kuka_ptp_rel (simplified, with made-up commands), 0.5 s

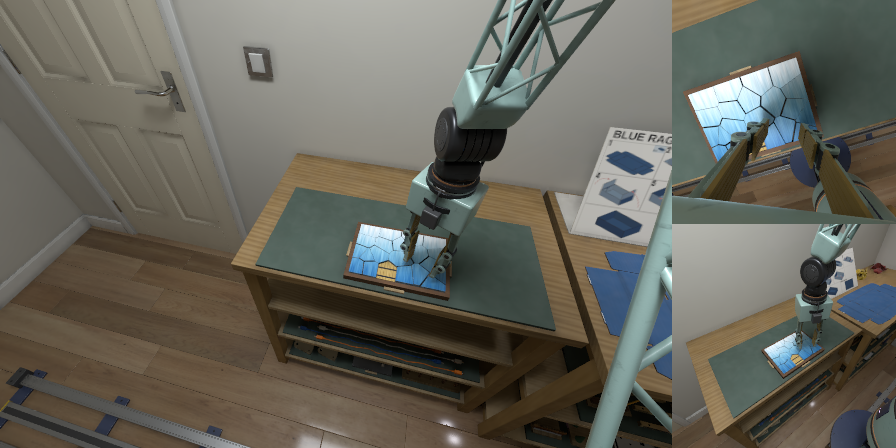R joints -15 25 135 0 20 -139, 531 133 80, 0 0 -100, -44 -90 0, 61. Torso joints 65. Camera 57 230 674, 66 17 -73, 25 -97 0

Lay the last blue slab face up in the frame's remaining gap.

PTP_REL {A1 -4.62, A2 -3.85, A3 -6.47, A4 -0.36, A5 10.51, A6 5.04}
GRIP(136.0)
